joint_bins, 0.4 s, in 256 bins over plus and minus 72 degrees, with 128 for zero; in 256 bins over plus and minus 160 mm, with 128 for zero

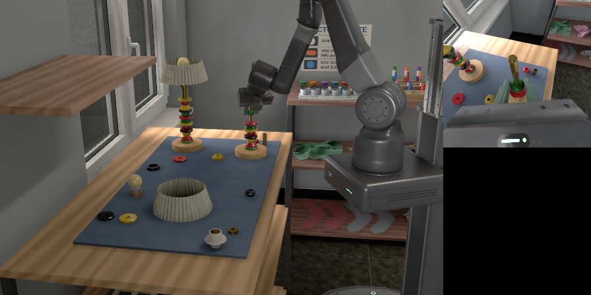R joints 45 36 121 -106 34 -33, 321 -403 170, -4 -71 -71, -100 6 1, 30. Torso joints 454. Base. Camera 838 1338 699, -22 -91 -34, -97 24 -2

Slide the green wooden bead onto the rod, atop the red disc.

130 133 128 117 129 139 99 128 128 128 128
